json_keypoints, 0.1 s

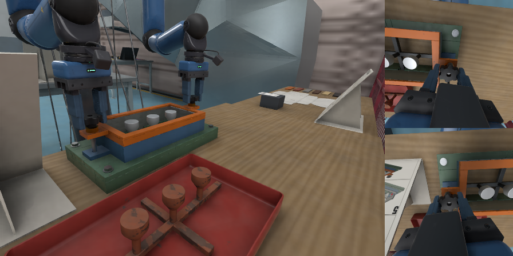R 339 -247 128, 0 0 -100, -5 100 0, 42. L 370 101 128, 0 0 -100, 19 98 0, 46. Base. Camera 754 -464 279, -52 78 -36, 82 57 5
{"right": {"points": [339.4, -246.8, 247.5, 340.8, -277.9, 127.5, 337.4, -215.8, 127.5]}, "left": {"points": [370.2, 101.3, 248.4, 376.6, 133.7, 128.4, 364.3, 69.2, 128.3]}, "base": [0.0, 0.0, 0.000]}

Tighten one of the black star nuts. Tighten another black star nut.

{"right": {"points": [339.5, -247.0, 247.3, 341.2, -284.1, 127.4, 337.1, -210.1, 127.3]}, "left": {"points": [370.3, 100.8, 248.2, 377.9, 137.3, 128.3, 363.2, 64.6, 128.1]}, "base": [0.1, 0.1, 0.000]}
